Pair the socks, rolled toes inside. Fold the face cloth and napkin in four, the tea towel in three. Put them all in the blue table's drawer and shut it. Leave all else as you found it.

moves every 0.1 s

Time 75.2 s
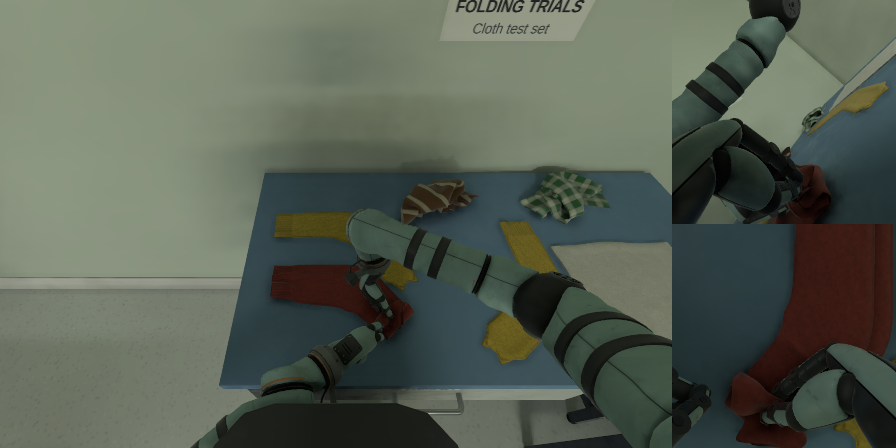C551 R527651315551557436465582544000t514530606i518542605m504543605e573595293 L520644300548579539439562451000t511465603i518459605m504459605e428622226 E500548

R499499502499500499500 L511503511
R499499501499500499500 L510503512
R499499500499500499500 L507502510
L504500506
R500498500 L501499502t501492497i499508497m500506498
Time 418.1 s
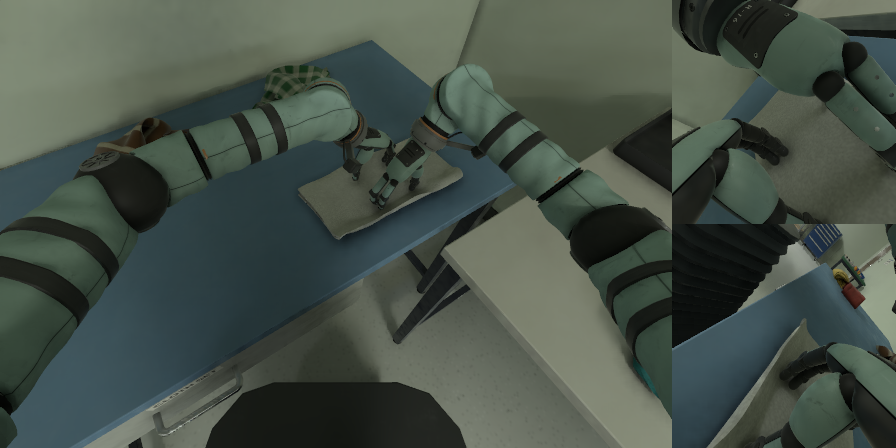C559 R530618340500600500415500448065t513500605i518577605m503578605e585578293 L519618357500600500415500448065t512500605i518422605m503422605e439567303 E500548

hold
Rt500501500
hold
Rt500503500i500498500m501497501 Lt501497500i500502500m500503500
Rt500505500i500495500m500495500 Lt500495500i500504500m500505500
Li500505500
Rt500506500i500495500m500495500 Lt500495500i500505500m500505500
Rt500506500i500494500m500495500 Lt500495500i500505500m500505500
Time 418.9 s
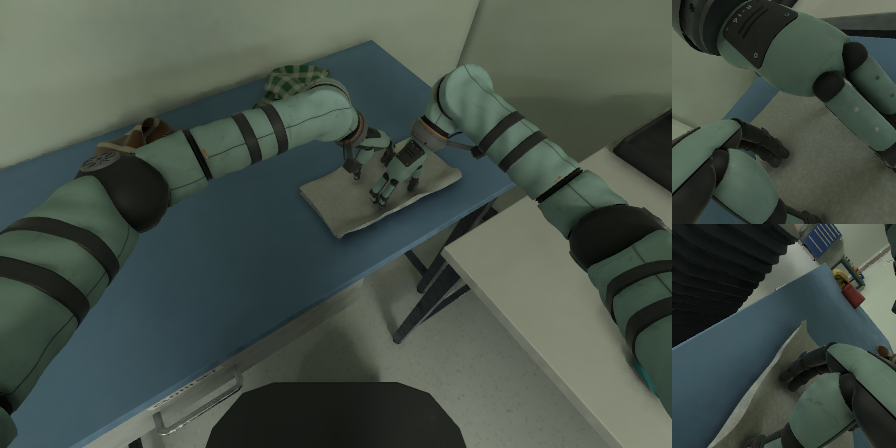C559 R530618341500600500415500448058t513503604i518574605m503574605e585578293 L519618358500600500415500448058t513497604i518426605m503426605e440567303 E500548

Rm500495500 Lt500495500i500505500m500505500
Rt500505500i500494500m500495500 Lt500495500i500505500m500505500
Rt500505500i500495500m500495500 Lt500495500i500505500m500505500
Rt500506500i500495500 Lt500495500i500505500m500505500
Ri500495500m500495500 Lt500495500i500505500m500505500
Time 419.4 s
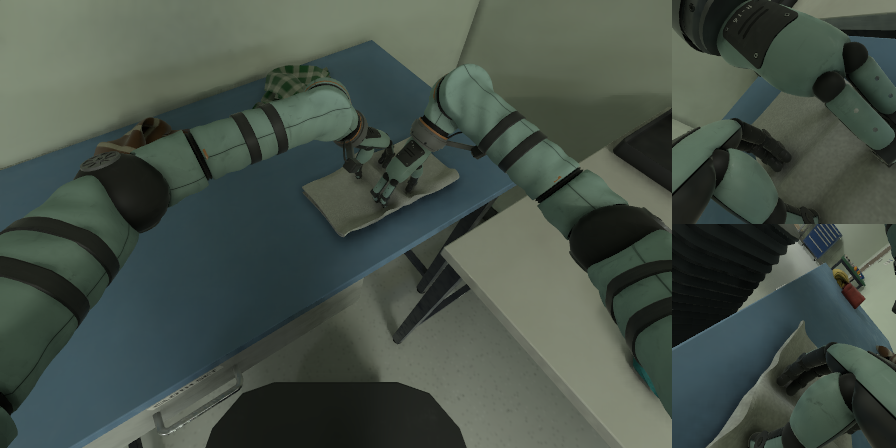C559 R530618341500600500415500448048t512508604i518569605m503569605e585578293 L519618358500600500415500448048t513492604i518431605m503431605e440567303 E500548

Rt500505500i500495500m500496501 Lt500495500i500505500m500505500
Rt500505500i500495500m500496501 Lt500495500i500505500m500504500
Ri500495500m500496500 Lt500495500i500505500m500504500
Rt500505500m500495500 Lt500495500i500505500m500504500
Ri500495500m500495500 Li500505500m500504500
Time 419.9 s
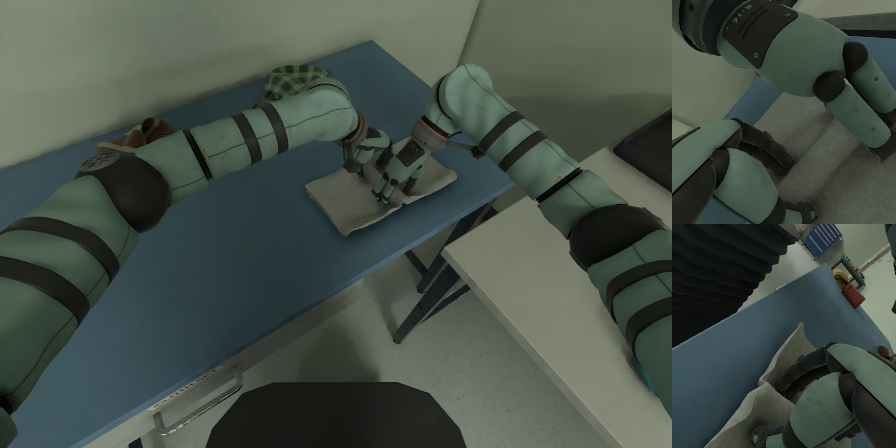C559 R530617341500600500415500448037t512513604i518563605m503563605e585578293 L519618358500600500415500448036t512487604i518438605m503438605e440567303 E500548

Rt500504500m500496500 Lt500495500i500505500m500504501
Rt501504500i500496500m500496500 Li500505500m500504501
Rt501505500i500496500m500496500 Lt500495500i500505500m500504500
Ri500496500m500496500 Lt500495500i500506500m500505500
Rt500505500i500495500m500496500 Lt500495500i500506500m500505500
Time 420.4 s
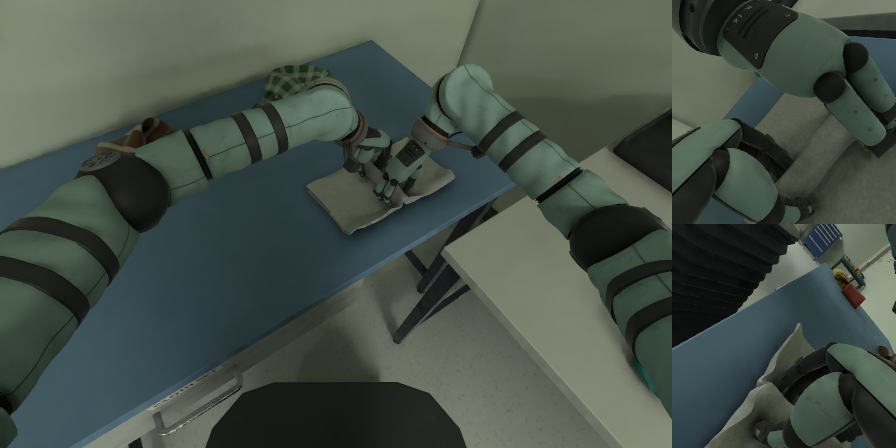C559 R530617341500600500415500448028t512517604i518558605m503558605e585578293 L519618358500600500415500448026t512483605i518444606m503443605e440567303 E500548

Rt500505500i500495500m500496500 Lt500495500i500506500m500505500
Rt500505500i500495500m500496500 Lt500494500i500507500m500505500
Rt500505500i500495500m500496500 Lt500494500i500507500m500505500
Rt500506500i500494500m500496500 Lt500494500i500508499m500505500
Rt501506500i500494500m500495500 Lt500493500i500509499m500505500
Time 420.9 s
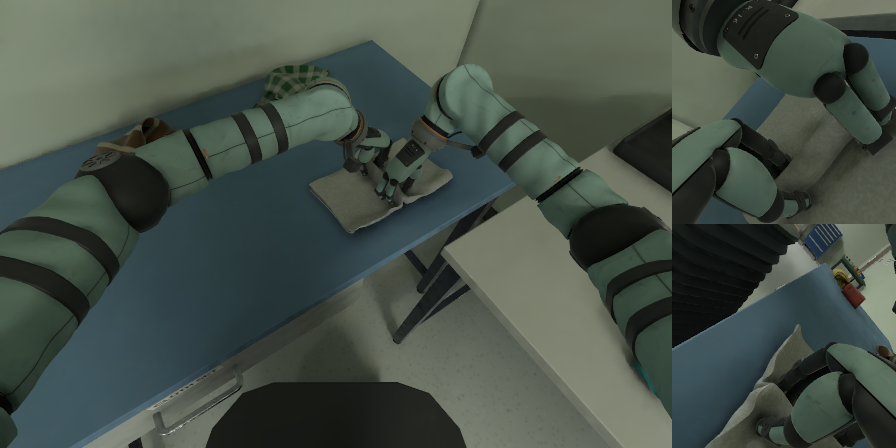C559 R530617341500600501415500448020t512521605i518553606m503553605e585578293 L519617358500600500415500448014t513477605i518451606m503450605e440567303 E500548

Rt501507499i500493499 Lt500492499i500508498m500506499
Rt501502499i500492499m501494500 Lt500497499i500506498m500506499
Ri500497499m501494499 Li500503499m500506499
Rt501510498i500494498m501497499 Lm500506499
Rt502523493i499487494m500494496 Lt500495499m500501499
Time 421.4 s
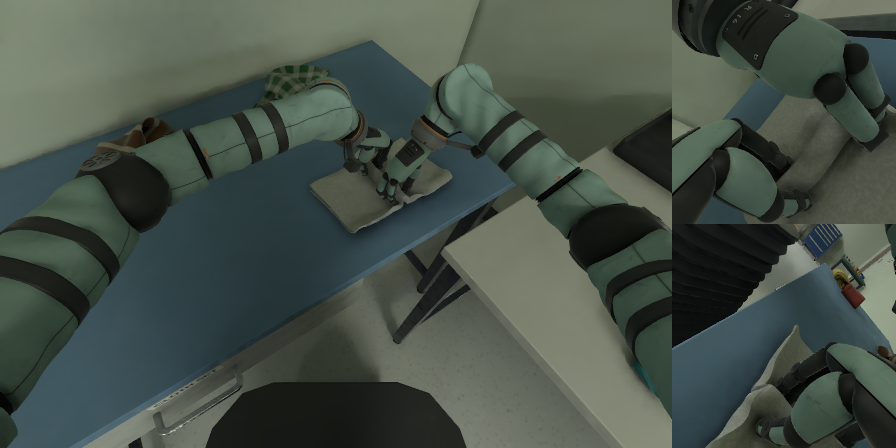C559 R529617341500600501415500448016t512521605i518548606m504550606e585578293 L519617358500600500415500448010t513478605i518455606m503455606e440567303 E500548

Rt504534487i498480491m500490495 Lt501483495i499510496m501504497
Rt504533485i498481490m500490495 Lt503471489i498517492m501508495
Lt504464484i497522488m501511494
Rt504531485i497482491m501492496
Rm501491496
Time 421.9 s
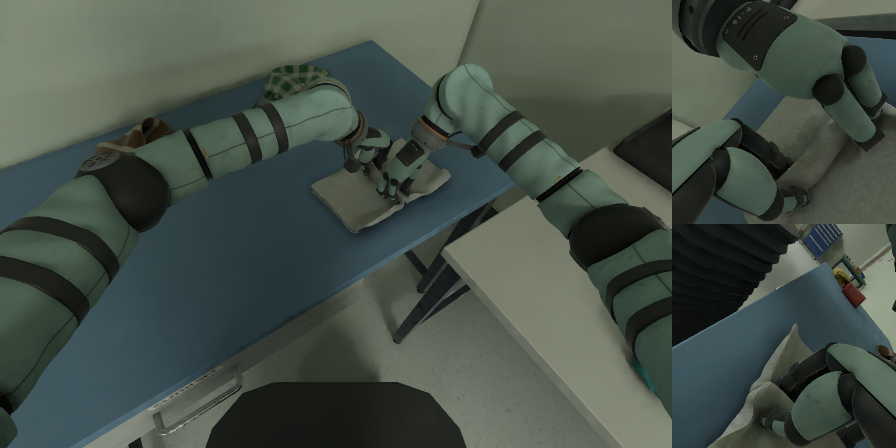C559 R530617341500600501415501448006t513527604i519545605m504547604e585578293 L519617357500600500415500448005t513474605i518456606m504456605e440567303 E500548

Rt504531485i497481490 Li497522489
Rt504532485m500490496 Lt504466484m500511495
Ri497480490 Li497523488
hold
Rm501490495 Lt504465483i497523487m502511494
R500502499t504533484i498480489
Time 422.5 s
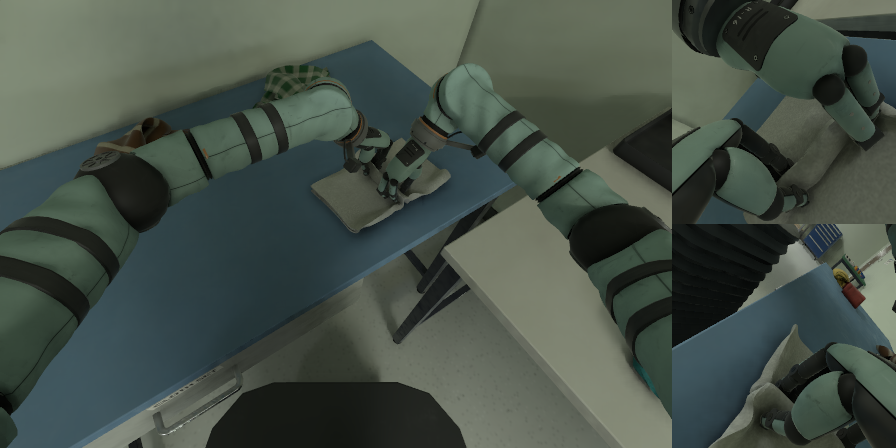C559 R530617341500600501415501448006t512527604i518544605m504547605e585578293 L519617358500600500415500448004t513475605i518457606m502458605e440567303 E500548

Rm501489495
Lt504464483
Rm500490495 L498502500
Ri498479489
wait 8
Rt505534484
hold
Rm500490495
hold
hold
hold
hold
R500498499 L498498500500499500500
R500493499 L497493500500499499500
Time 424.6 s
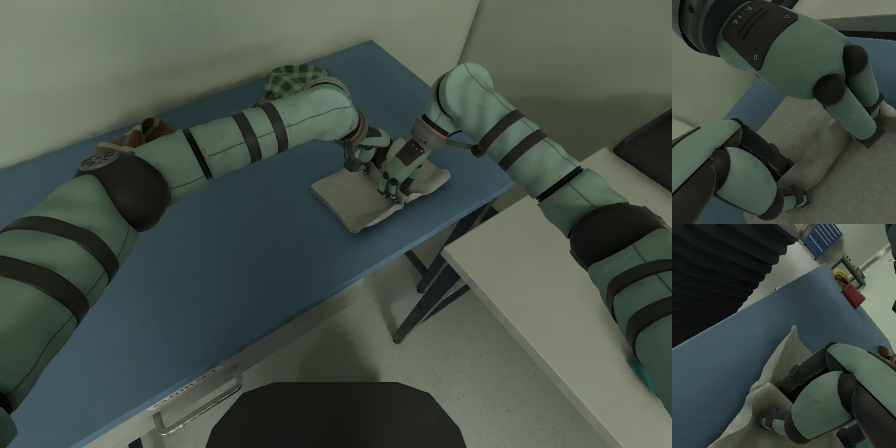C559 R530617341500600500415501448006t512527605i518544605m504546605e585578293 L519617357500600500415500448004t513474605i518457606m502458605e440567303 E500548

R501486499501499499500 L497485501501500498500i497524487
R501479498501499498500 L498478501501500498500
R501475498501500497500t504534483 L498474500502500497500
R502473499502500496500i497478489 L498473500503500496500m503511494
R503474500503500495500 L501474501503500496500
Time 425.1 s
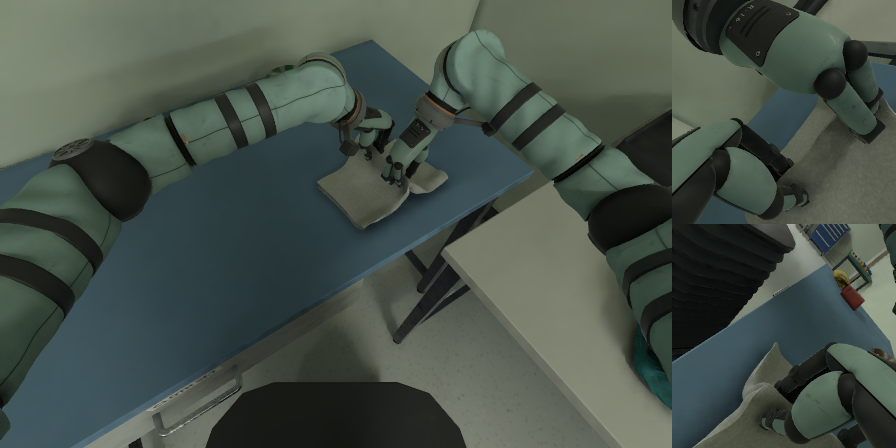C559 R530605341505600504415507447006t512526605i518543605m504546605e587572295 L519605358506600503415507448004t513474605i518456606m502458605e436563304 E500548

R506475501503500494500m500489495 L503475503503500495500
R508476502504500494500t505535483 L505476504503500494500e499492502
R510476503504500494500 L507476504504500494500
R511478502504500493500t505536483i497479489 L509477504505499493500
R511480502504500493500 L509480504505499493500
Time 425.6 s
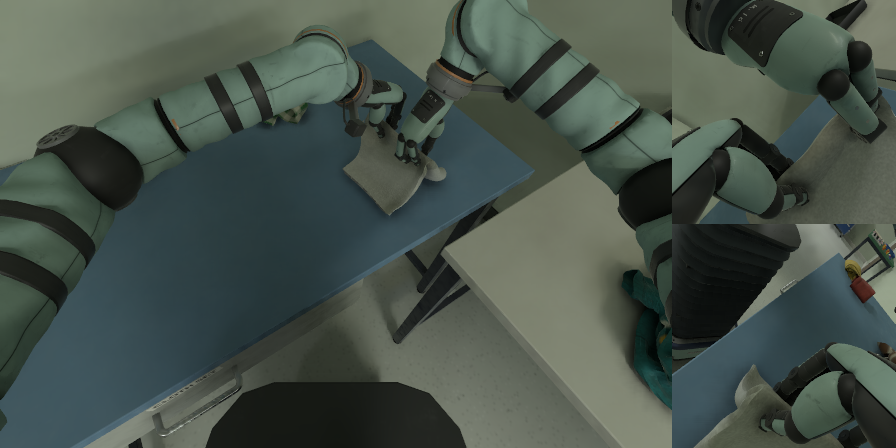C559 R535593343517598511417520448005t512525605i518542605m504544605e590562297 L524593360518598510417521448004t513473605i518456606m503458605e435559305 E500548

R509484502503500494500m500490495 L506484503503500495500t504465483
R506489501502500496500t505537482i497479489 L504489502502500496500
R503494500m500490495 L501494501
R501497499501500499500t505538482 L499497500
Ri497479488m499490495 L499498500501500500500
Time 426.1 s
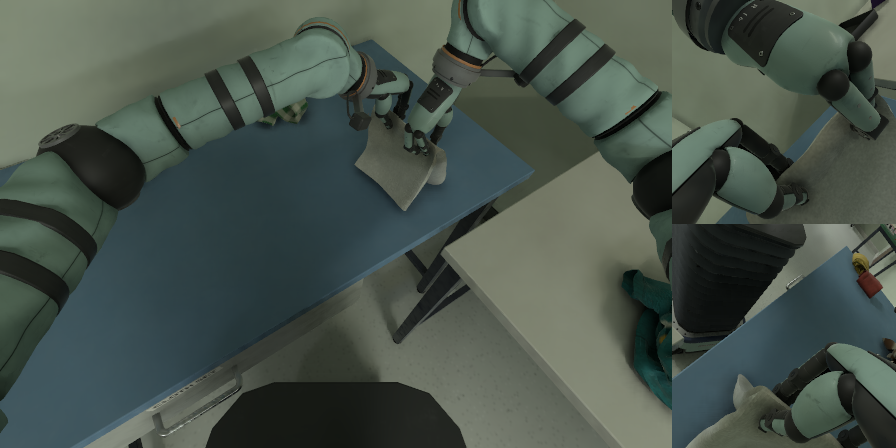C559 R538590344521597513418525449005t512525605i518541605m506544604e591557298 L526590361522597513418526449004t513473605i518456606m503457605e436559305 E500548

hold
L498498499
hold
Rm500490495
hold
hold
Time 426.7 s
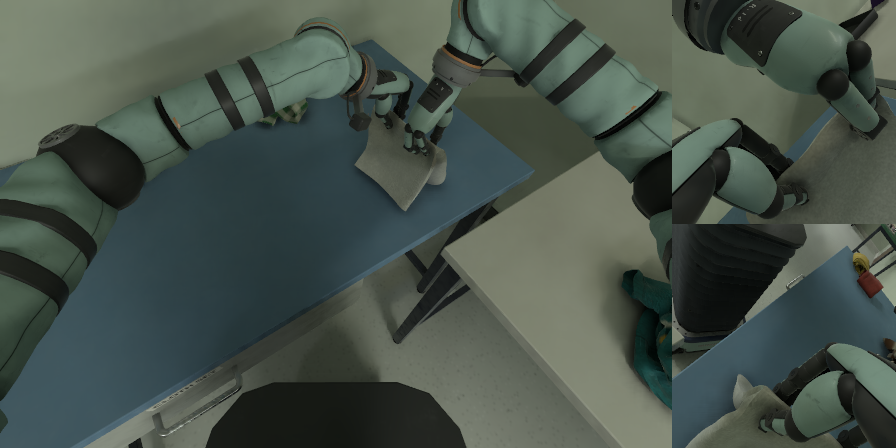C559 R538590344521597514418525449005t512525606i518542605m506544605e591557298 L526590361522597513418526449004t513473605i518456606m503457606e436559305 E500548

R504497499501500499500 L501497500501500499500
R507496501501500498500 L505496502501500498500
R511495502502500496500 L509494503502500497500
R514493503503500496500 L512493505503500496500
R516492504503500496500 L514493505503500496500m502512493
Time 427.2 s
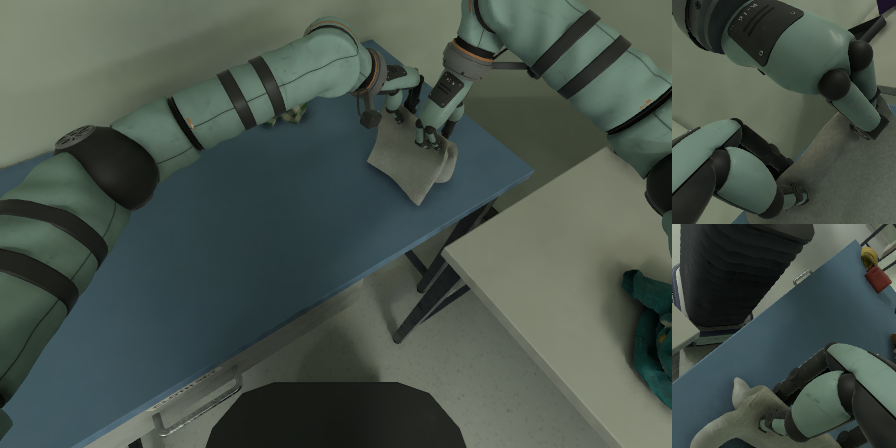C559 R543588346526595517419531450005t512525606i518541605m506543605e592555297 L532588363527595516419531450004t513473605i518456606m503457606e439560305 E500548

R518493505503500495500e502496500 L515492505503500496500
R518493505503500494500e502497500 L516492506504499495500
R517492504503500494500 L515492506504499495500
R516492504503501495500 L514492505503500495500
R515492504503500496500 L513492504503500495500
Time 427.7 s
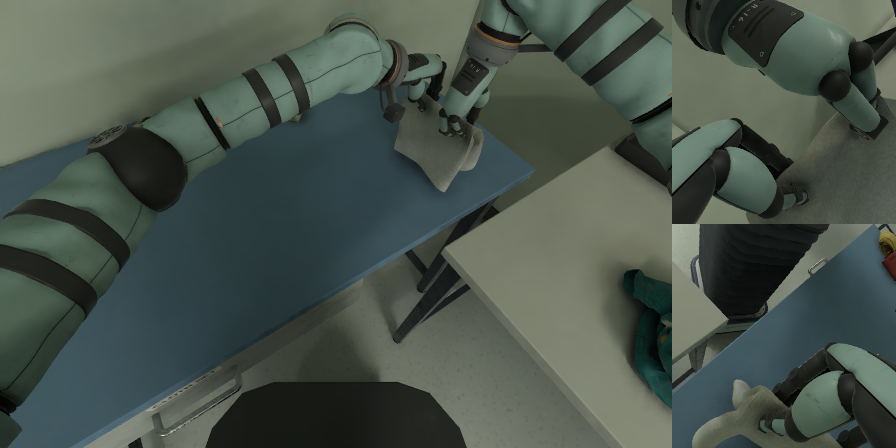C559 R552585349534592521422539452005t512524606i518541605m506543604e595552297 L541585366534592520422539451004t513473605i518455606m503457606e447560305 E500548

R512494502502500496500 L510494503
R508495501 L506495502502500498500
R504497500501500498500 L502496501
R501498499
hold
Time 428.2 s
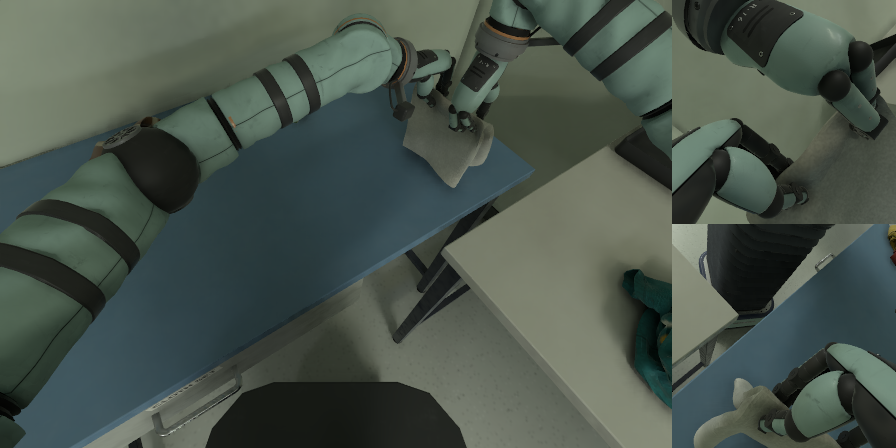C559 R556583350537590523423543452005t512524606i518541605m506543604e596551296 L545583367537590522423543453004t513473605i518455606m503457606e451560304 E500548

hold
hold
hold
hold
hold
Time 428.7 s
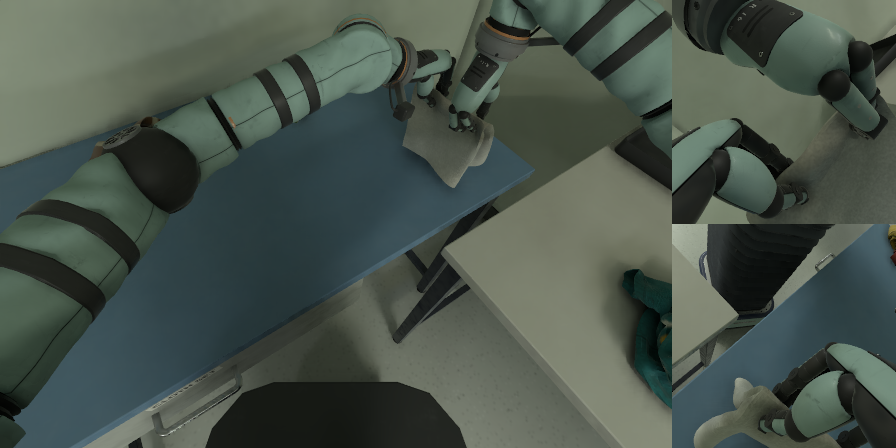C559 R556583350537590523423543452005t512524606i518541605m506543604e596551296 L545583367537590522423543453004t513473605i518455606m503457606e451560304 E500548

hold
hold
R499501498501500499500 L497501498501499499500
R498505496501500498500 L496504497502499498500
R497509494502500497500 L494507496503500497500
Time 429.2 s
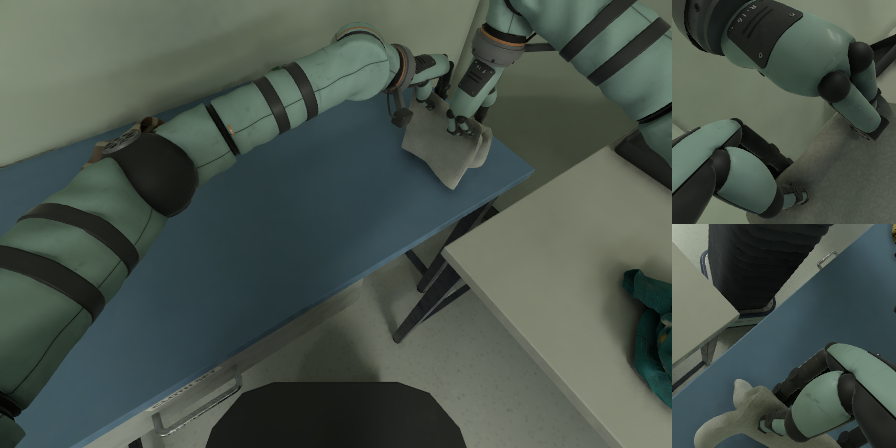C559 R555585350538590523424544453005t512524606i518541605m506543604e596552296 L544585367538589523424545453004t513473605i518455606m503457606e450561304 E500548

R495511493503501497500 L492511494503500497500
R491511491502501497500 L489511492502500497500
R489510489501500497500t505539481 L486510490502500497500
R487507489501500498500 L485507489
R486504488501500498500 L484505489501500499500
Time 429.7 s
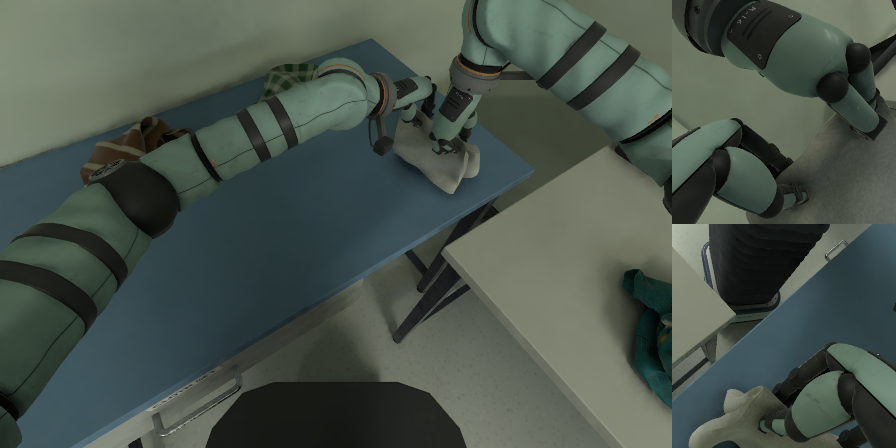C559 R550591345543587526426550455005t512524606i518541605m506543604e596555295 L539591362543586527426550455004t513473605i519455606m503457606e442569302 E500548

R486503488501500498500 L483504489501500499500
R486504488 L483504489
R485505488 L484504489500500499500
R486505488501500499500 L484505490501500499500
R486506489 L484507490501500499500
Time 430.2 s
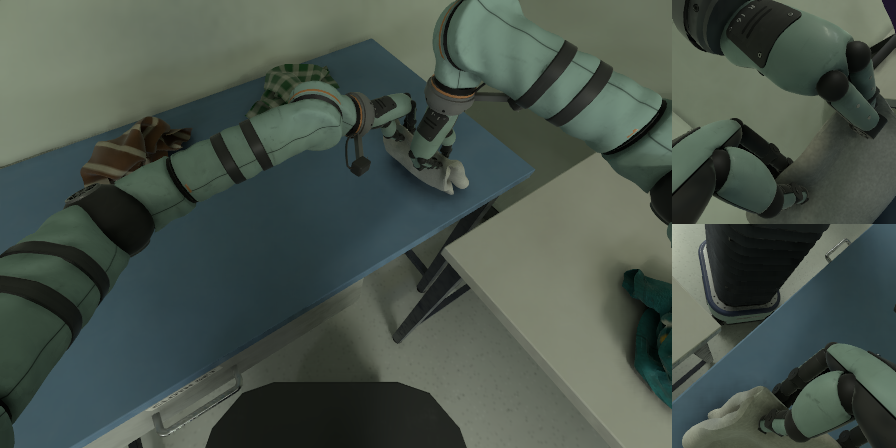C559 R542594340544585528427552456005t512524606i518541605m506543604e594557296 L531594357544585528427552455004t513472605i519455606m503457606e432576299 E500548

R487508489e492510501 L485508490
R487509489500500499500e492511501 L485508491500500499500
R488509490 L486509491501500499500
R488510490501500499500 L486510491501500499500
R488510491 L487510492
